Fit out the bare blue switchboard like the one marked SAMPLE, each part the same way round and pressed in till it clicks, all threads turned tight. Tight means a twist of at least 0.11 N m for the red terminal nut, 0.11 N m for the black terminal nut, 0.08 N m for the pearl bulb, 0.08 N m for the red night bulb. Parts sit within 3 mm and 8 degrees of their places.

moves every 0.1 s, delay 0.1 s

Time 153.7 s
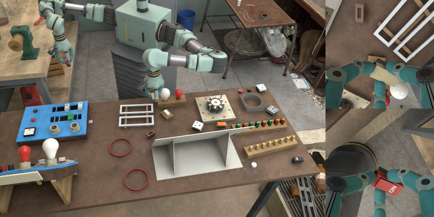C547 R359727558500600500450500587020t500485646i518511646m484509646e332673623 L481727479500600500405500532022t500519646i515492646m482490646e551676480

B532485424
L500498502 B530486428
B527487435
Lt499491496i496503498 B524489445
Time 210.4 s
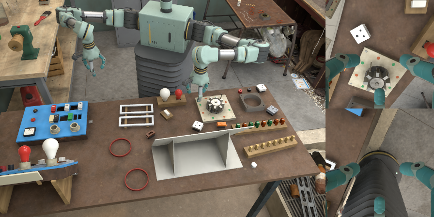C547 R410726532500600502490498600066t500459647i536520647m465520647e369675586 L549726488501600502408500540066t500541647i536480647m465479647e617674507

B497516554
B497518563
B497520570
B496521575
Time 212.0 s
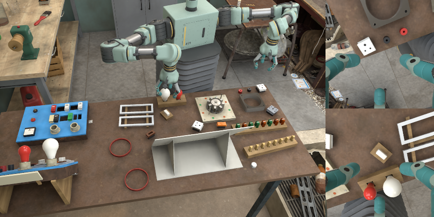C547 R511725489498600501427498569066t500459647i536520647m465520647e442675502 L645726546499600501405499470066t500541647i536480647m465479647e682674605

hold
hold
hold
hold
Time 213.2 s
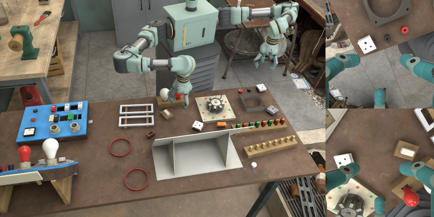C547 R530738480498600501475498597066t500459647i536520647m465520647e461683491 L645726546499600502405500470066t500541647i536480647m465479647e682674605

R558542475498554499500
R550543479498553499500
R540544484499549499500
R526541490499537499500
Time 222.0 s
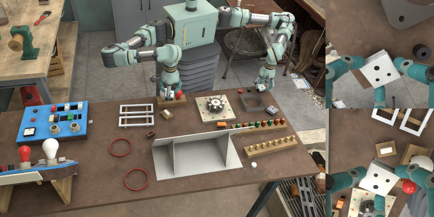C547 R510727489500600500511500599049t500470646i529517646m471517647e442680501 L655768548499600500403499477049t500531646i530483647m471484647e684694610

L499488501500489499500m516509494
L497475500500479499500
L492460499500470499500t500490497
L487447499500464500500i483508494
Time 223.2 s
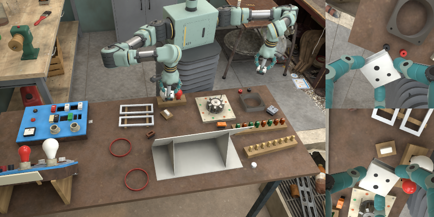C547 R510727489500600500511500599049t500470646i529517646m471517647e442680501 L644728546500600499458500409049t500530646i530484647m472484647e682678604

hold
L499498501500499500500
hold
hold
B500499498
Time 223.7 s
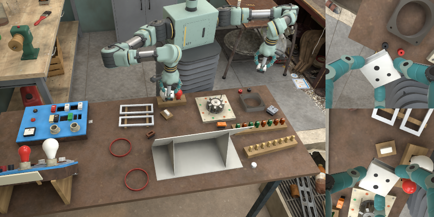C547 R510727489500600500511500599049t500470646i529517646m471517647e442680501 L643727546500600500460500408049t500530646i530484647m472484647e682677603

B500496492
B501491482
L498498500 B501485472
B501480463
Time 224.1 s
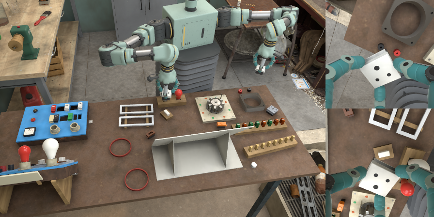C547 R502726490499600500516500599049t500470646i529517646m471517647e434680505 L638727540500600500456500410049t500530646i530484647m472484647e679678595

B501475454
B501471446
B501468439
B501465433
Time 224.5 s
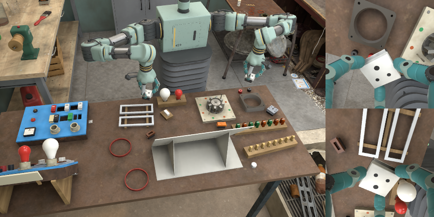C547 R473727492500600500531500595049t500470646i529517646m471517647e409680517 L615727520500600500443500418049t500530646i530484647m472484647e664677569

B501461427
B500459423
B500457419
B500456417
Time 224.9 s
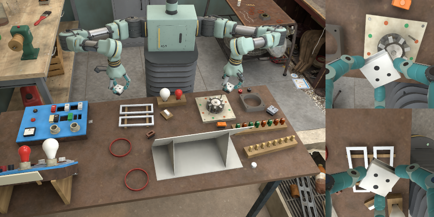C547 R433727503500600500551500586049t500470646i529517646m471517647e376680543 L578727499500600500426500433049t500530646i530484647m472484647e637677536

B501456416
B500456416
B500456418
Li484508494m515509494 B500458421
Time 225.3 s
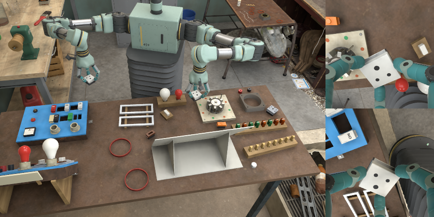C547 R394727525500600500571500571049t500470646i529517646m471517647e348680578 L533727487500600500412500453049t500530646i530484647m472484647e599677508

B501460424
B501462428
B501465434
B501469441
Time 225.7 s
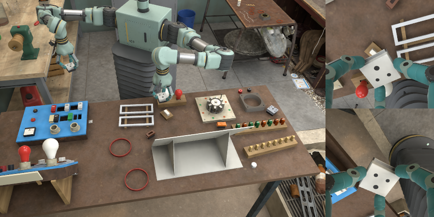C547 R364727552500600500584500554049t500470646i529517646m471517647e331680613 L492727485501600500404500473049t500530646i529484647m471484647e562677491

B501473449
B501477457
B501482466
B500487475
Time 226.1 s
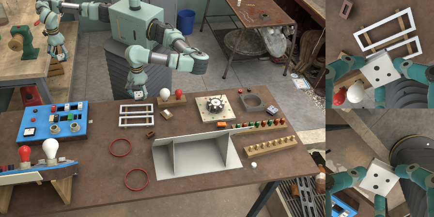C547 R349727572500600500591500543049t500470646i529517646m471517647e324680636 L467727488500600500401500486049t500530646i529484647m471484647e537677485

B500492485
B500497494
hold
hold
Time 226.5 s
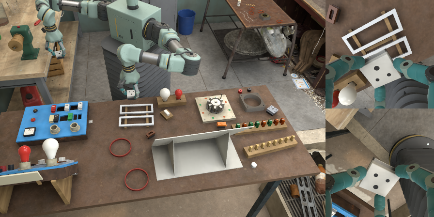C547 R347727576500600500592500540049t500470646i529517646m471517647e324680641 L463727489500600500401500488049t500530646i529484647m471484647e532678485

hold
hold
R500500499
R503502485500501500500
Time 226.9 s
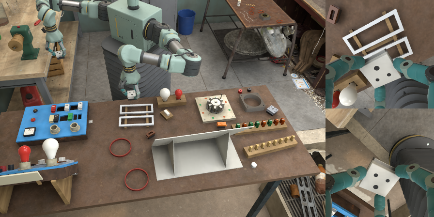C547 R347727576500600500592500540049t500470646i529517646m471517647e324680641 L463727489500600500401500488049t500530646i529483647m471484647e532677485

R507506467500503500500
R510510446500505500500
R513514431500507499500
R515515421499508499500
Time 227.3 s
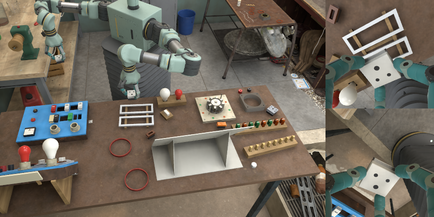C547 R349729563500600501593500536049t500470646i529517646m471517647e324681627 L463727489500600500401500488049t500530646i529483647m471484647e532677485

R516516417499508499500
R516516416499508500500
R516517416499508500500
R516517416499508500500
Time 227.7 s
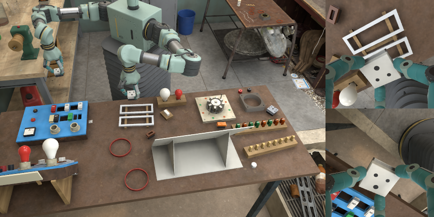C547 R353735536501600500596499528049t500470646i529517646m471517647e329683602 L463727489500600500401500488049t500530646i529483647m471484647e532677485

R516517416499508500500
R515517417499508500500
R514519421499508500500
R512523432499507500500
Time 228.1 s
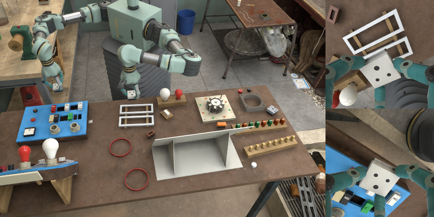C547 R358741510502600501598498520049t500470646i529517646m471517647e342686579 L463727489500600500401500488049t500530646i529483647m471484647e532677485

R509527447498506500500
R506527467
R502523484498503500500
R500514495
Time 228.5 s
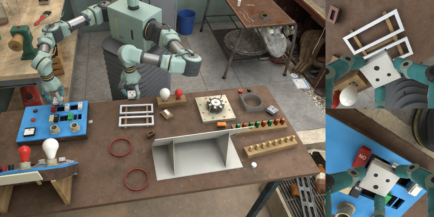C547 R360749496502600500599498515049t500470646i529517646m471517647e352691567 L463727489500600500401500488049t500530646i529483647m471484647e532677485

hold
hold
hold
hold
R500499502
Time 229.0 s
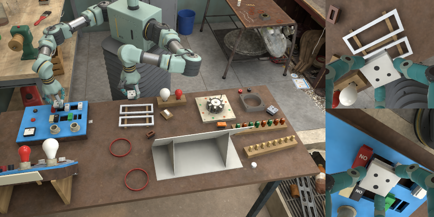C547 R360751496502600499599498514049t500470646i529517646m471517647e353692567 L463727489500600500401500488049t500530646i529483647m471484647e532677485

R500500503
R500503503
R500506502
R500509502
R500511502
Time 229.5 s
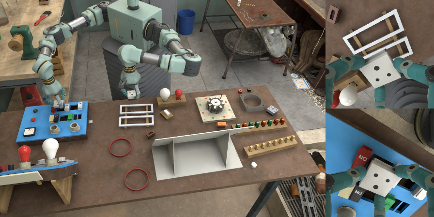C547 R360753496502600499599498514049t500470646i529517646m471517647e353694567 L463727489500600500401500488049t500530646i529483647m471484647e532677485

R500510502
R500507502
R500505502
R500503502
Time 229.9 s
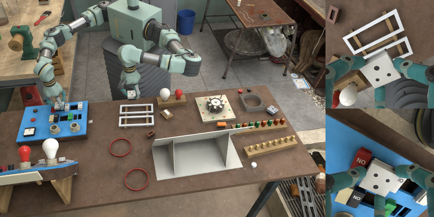C547 R360756496502600499599498514049t500470646i529517646m471517647e353695567 L463727489500600500401500488049t500530646i529483647m471484647e532677485

R500502502
hold
hold
hold
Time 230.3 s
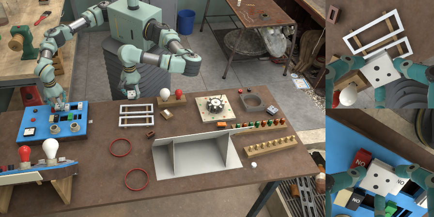C547 R360757496502600499599498514049t500470646i529517646m471517647e353696567 L463727489500600500401500488049t500530646i529483647m471484647e532677485

Rt500509497i486492495m514492495
Rt500505498i490494496m510494496
Rt500498500i498499499m502499499
Rt500493501i503502500m497502500
Rt500492501i504503500m496503500
Rt500493500m495503500
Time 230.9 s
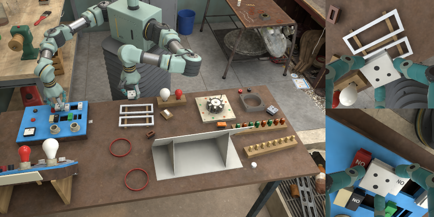C547 R360757496502600499599498514055t500465646i531518646m469518647e353696567 L463727489500600500401500488049t500530646i529483647m471484647e532677485

Rt500494500m497502500
Ri501500500
Rt500500501
R500495501t500501500
R500490501501500501500t500502500m501500500
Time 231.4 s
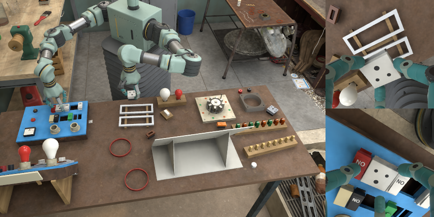C547 R360757496502600499599498514062t500460647i533519646m466519647e353696567 L463727489500600500401500488049t500530646i529483647m471484647e532677485

R500487501
R500486501
R499489502501500501500
hold
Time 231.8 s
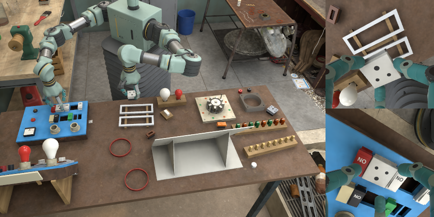C547 R360754496501600500599499514061t500462646i533519646m467520647e353693566 L463727489500600500401500488049t500530646i529483647m471484647e532677485

hold
hold
hold
Rt500508500i493496500m507495500
Rt500512500i490495500m510494500
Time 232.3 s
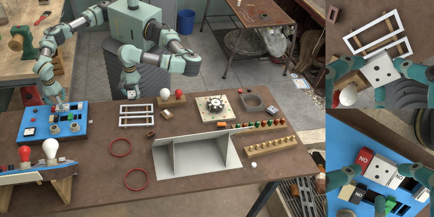C547 R360753496501600501599499514058t500463647i532518646m468519647e354693566 L463727489500600500401500488049t500530646i529483647m471484647e532677485

Rt500512500i490495500m510494500
Rt500512500i490494500m510494500
Rt500502499i498499499m502499499
Rt500505498i494496498m507496497
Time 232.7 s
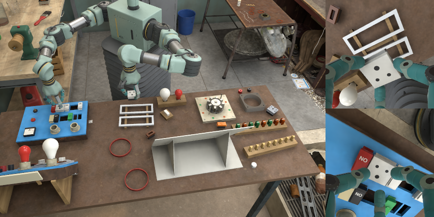C547 R360753496501600501599499514031t500477646i521512646m479512647e354693566 L463727489500600500401500488049t500530646i529483647m471484647e532677485

Rt500503500i496498500m503498500
Rt500503501i498499501
Ri498499501
Rt500502499i496498499m504498499
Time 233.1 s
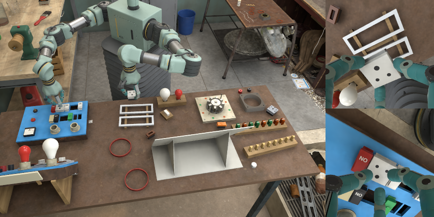C547 R360753496501600501599499514026t500480647i519511646m482510646e354693566 L463727489500600500401500488049t500530646i529483647m471484647e532677485

R500500502t500501500i499499500m501500500
R501504502t500500501
R501508502t500499501
R501511502
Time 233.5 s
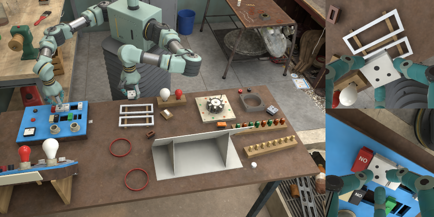C547 R360754496501600501599499514023t500480647i517510646m483510646e354693566 L463727489500600500401500488049t500530646i529483647m471484647e532677485

R500512501
R500512501
R500511501499500501500
R500510502
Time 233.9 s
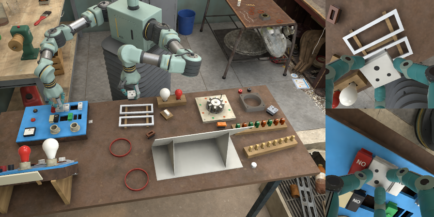C547 R360757495500600500599500514023t500480647i517510646m484510646e354696566 L463727489500600500401500488049t500530646i529483647m471484647e532677485

R500512502
R500515502m499499501
R500517502i500500501
R500518502 Li484509493m516508494
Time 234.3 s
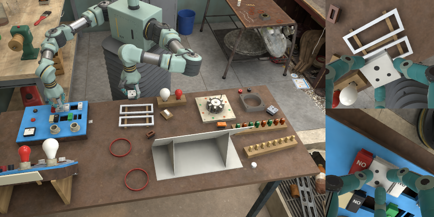C547 R360758496499600499599501514023t500480646i517510646m484510646e354696566 L463727489500600500401500488049t500530646i529483647m471484647e532677485

R500519502m498499501
Li485508494m516509494
hold
R500519502t500502499i497499499m502497499
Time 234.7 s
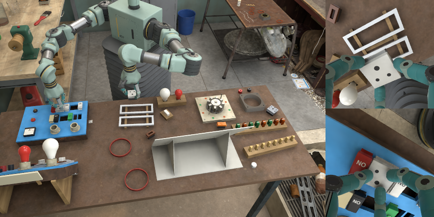C547 R360758496499600499599501514023t500480646i517510646m484510646e354696566 L463727489500600500401500488049t500530646i529484647m471484647e532678484

Rt500506498i492496497m508495497
Rt500510496i487493494m513492494
hold
R504512503501498498500t500505499i495497498m505496497 L491500501
R507503503t500495503i506503502m493503502 L478503503
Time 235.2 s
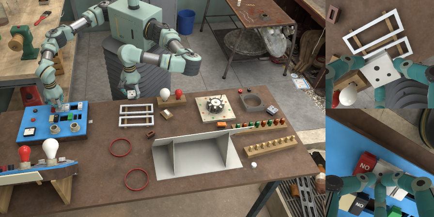C547 R358759495498600499599502513002t500488641i507504641m494504641e354697566 L463727489500600500401500488049t500530646i529484647m471484647e532678484

R507492507501496497500t500486505i515509505m484509505 L460507505
R504478513501496498500t500485505i517510505m482510505 L442510507500499499500
R498468527501495498500t500486504 L430512509
R492462545500496499500 L423513511
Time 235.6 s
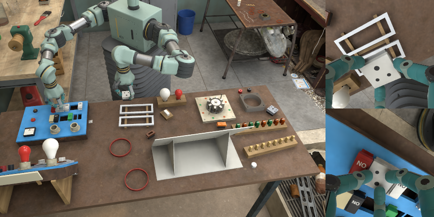C547 R360756497499600500599501517033t500474646i521512646m479512646e351694568 L451729490501600500401501488049t500530646i529484647m471484647e516678480

R489465562500495499500t500498500 L420514512
R488470572500495499500 L420514512499499500500
R488472576501495499500e458491561 L421515511
R488474577501495499500t500501500e463490562 L421515510499499500500
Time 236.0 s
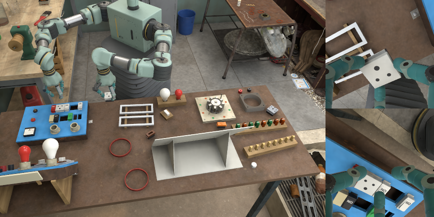C547 R357746514500600499598500522042t500470647i525514646m475514646e337688586 L426734493502600500401502487049t500530646i529484647m471484647e491680479

R488474578501495499500e467489565 L421515509
R488474578501495499500e472489565 L421515509499500499500
R488474578501495499500 L422515509
R488474578501495500500 L424516510499499500500
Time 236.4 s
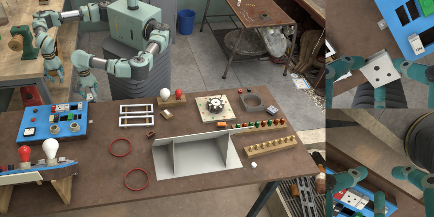C547 R353738538500600500596500527041t500471647i525514646m475514646e327685607 L402739495503600500401503486049t500530646i529484647m471484647e466682485

R488475578501495500500 L433519509499499500500
R489475577501495500500 L447524507
R490476572501496499500 L465526504
R492478564501496499500 L482524502
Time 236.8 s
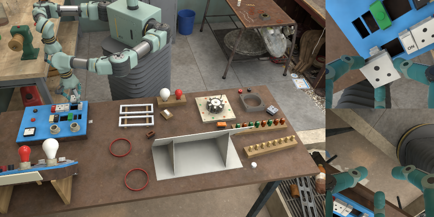C547 R348731562500600499595500532041t500471647i525514646m475514646e323681629 L381745498504600499401504486049t500530646i529484647m471484647e448686495

R495483548 L493517500
R498490529501498500500 L499509500
hold
L501501500
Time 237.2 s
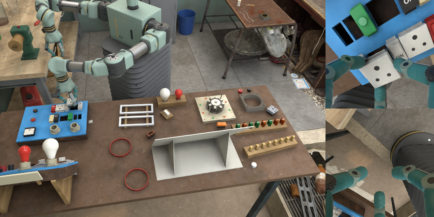C547 R347726576501600500594499535041t500471647i525514646m475514646e324680641 L378751499504600499401504485049t500530646i529484647m471484647e446689496

hold
hold
hold
hold
hold
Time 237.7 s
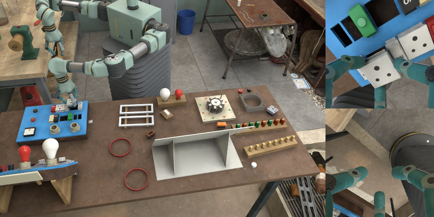C547 R346726577501600500594499535041t500471647i525514646m475514646e324680642 L377751499504600499401503486049t500530646i529484647m471484647e446689496

R502498500 L503498500
hold
R503498500
hold
R502498500
